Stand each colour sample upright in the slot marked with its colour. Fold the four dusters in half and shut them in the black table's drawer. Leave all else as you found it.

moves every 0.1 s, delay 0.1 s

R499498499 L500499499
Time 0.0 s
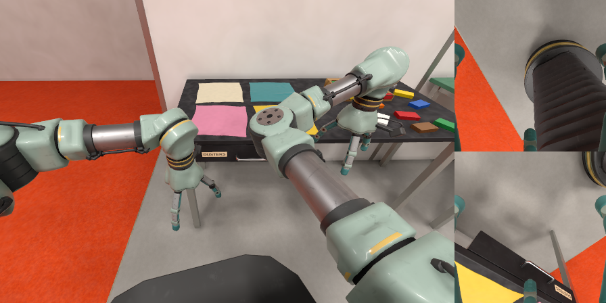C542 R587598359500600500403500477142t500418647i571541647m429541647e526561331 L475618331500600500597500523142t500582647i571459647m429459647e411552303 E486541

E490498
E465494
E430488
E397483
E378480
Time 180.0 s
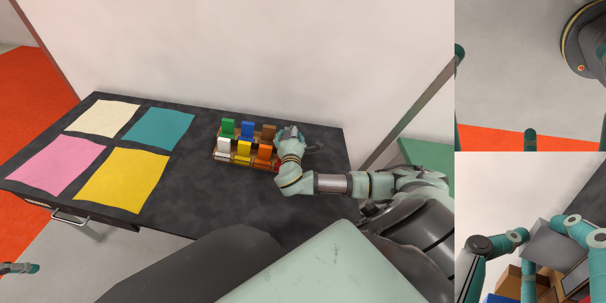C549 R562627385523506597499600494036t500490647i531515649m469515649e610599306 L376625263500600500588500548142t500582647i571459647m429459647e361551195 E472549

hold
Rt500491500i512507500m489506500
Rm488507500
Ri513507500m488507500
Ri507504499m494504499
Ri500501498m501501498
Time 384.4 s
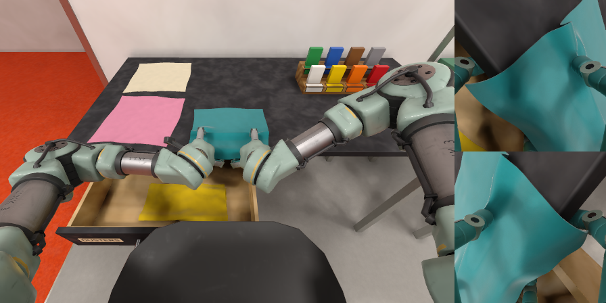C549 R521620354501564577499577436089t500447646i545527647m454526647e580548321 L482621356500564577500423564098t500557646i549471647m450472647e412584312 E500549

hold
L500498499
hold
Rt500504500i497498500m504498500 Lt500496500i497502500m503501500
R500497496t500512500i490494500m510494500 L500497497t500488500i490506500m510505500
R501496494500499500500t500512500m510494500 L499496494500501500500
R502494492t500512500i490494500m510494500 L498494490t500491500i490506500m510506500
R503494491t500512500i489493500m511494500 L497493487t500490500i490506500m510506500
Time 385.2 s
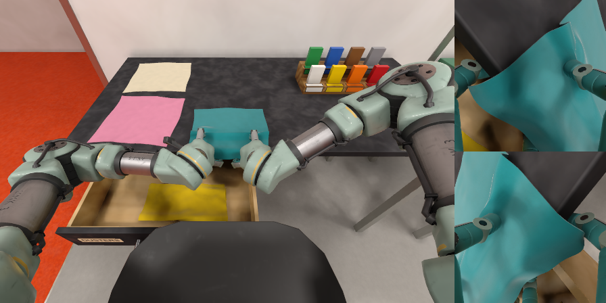C549 R521620353500564577500577436070t500458647i537522647m462521647e580548321 L482621355500564576500424564079t500547647i541476647m458476647e412584312 E500549

R503494490t500512500i489493500m511494500 L497493486t500489500i490506500m510506500
R504494491t500510500i490494500m511494500 L496493486t500488500i489506500m511506500
R504494492t500511497i487492495m513492496 L496494489t500488500i489506500m511506500
R504493493t500523492i474484487m526484488 L496493492t500494499i493504498m507504498
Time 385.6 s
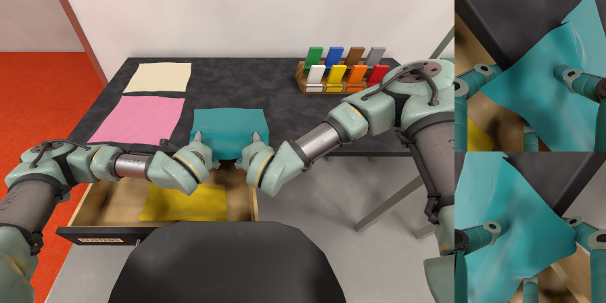C549 R522618350500564577500577436051t500466648i528517648m471518648e581547321 L481619351501564577501423564055t500536647i530483647m469482647e411584311 E500549

R504492494t500530487i467479480m533480480 L497493495t500483495i481512492m519511492
R504491495t500527489i472480483m529481483 L497492496t500473489i470518483m530518483
R505492497t500522491i483484489m518485489 L497491497t500472488i469520481m531519482
R505491497t500517493i488486492m513486492 L496491498i477517485m522517486
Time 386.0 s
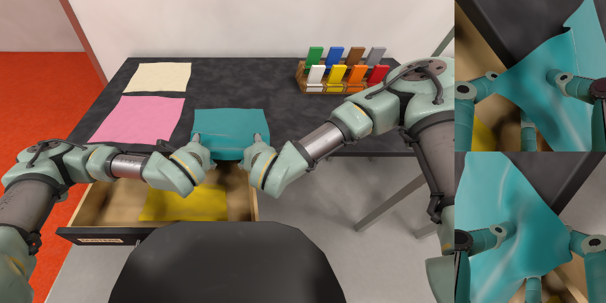C549 R523617349500564577500577436029t500474645i514515644m484515644e582546320 L480617349501565576501424565031t500527645i516486643m483486643e410583311 E500549

R506490496t500513496i492488495m509488495 L496490497t500481493i484515491m515515491
R507490496t500509498i496490497m506490497 L495488497t500486496i490513494m510513494
R507489495t500506499i500491498m504491498 L495487496t500491498i495511496m506510496
R507488495t500503500i503491499m503492498 L494487496t500496500i499509498m502509498
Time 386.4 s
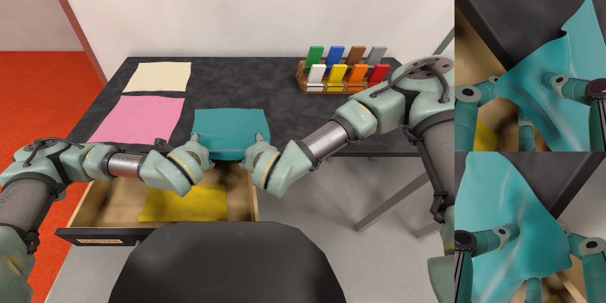C549 R524616348499565576500576435029t500479645i511518645m482517646e583545319 L479617348501565576501424565027t500522644i512484645m485484645e409582310 E500549

R507488495i504491499m504492497 L494486495t500498500i502509499m501508499
R506487495t500501501i504491500m504492498 L494484495t500497500i501510499m503509498
R505486495t500500501i505492501m504492498 L494483495t500498500i502510499m503509498
R504489498t500492502i509501502m497498500 L495484496t500500501i503509500m503510497
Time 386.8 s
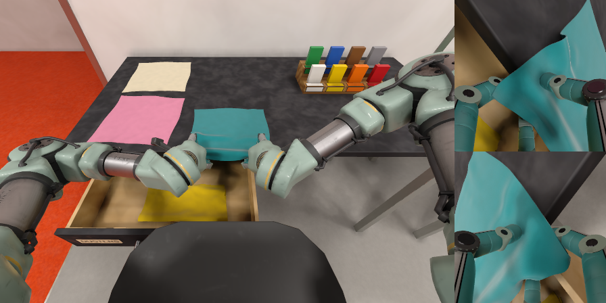C549 R526614347500565576500576435025t500480645i515512645m481514646e585543319 L477614348501565576501424565026t500520645i513485645m482483647e408581310 E500549

Ri509502502m494501501 L496494499t500508502i511498502m492500501
R501498501i507503501m495502501 L497499501i510496502m492496502
R500499500t500498500i503501500 Lt500506501
Rm498501500e498497500 L499500499i508496502m494496502
